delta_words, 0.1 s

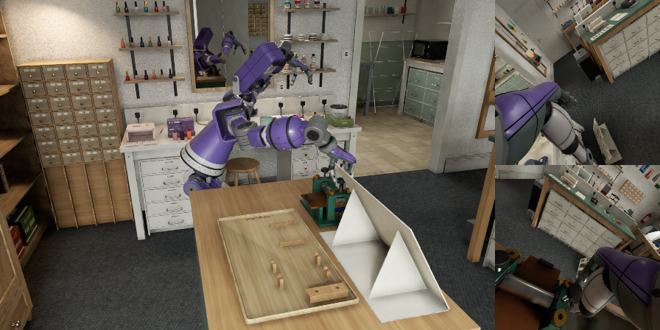R 320 546 1196, 0 100 0, 99 0 10, 14, tips 14 26 124, 15 65 125, 7 45 63, -10 43 56. L 308 375 2192, 0 100 0, -96 0 -26, 96, tips 15 12 123, 21 -106 124, 4 -106 125, -13 -107 122. Base. Camera 1580, -1 37 93, 100 2 0

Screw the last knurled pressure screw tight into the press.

R down 5 close 13t501511497i502489497r500500500 L right 0 B500500500
